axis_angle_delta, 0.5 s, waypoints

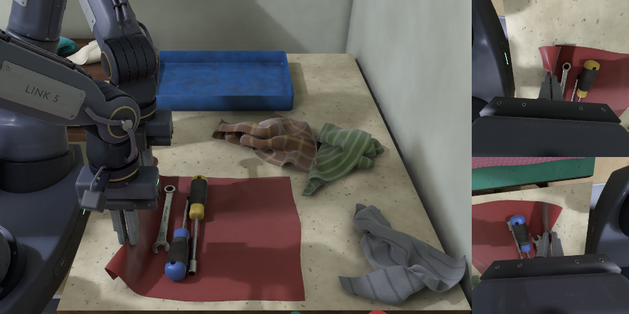R 310 -112 65, 0 -1 -100, -100 1 0, 6. L 310 50 65, 0 1 -100, 100 1 0, 2. Base. Camera 483 -653 611, -1 81 -59, 100 1 0

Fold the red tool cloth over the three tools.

right position: 3.4 0.0 2.0; rotation: 0.03 1.00 0.02 2.8; gripper: 0.5
left position: 3.5 0.0 1.9; rotation: -0.02 1.00 -0.03 2.8; gripper: 0.3
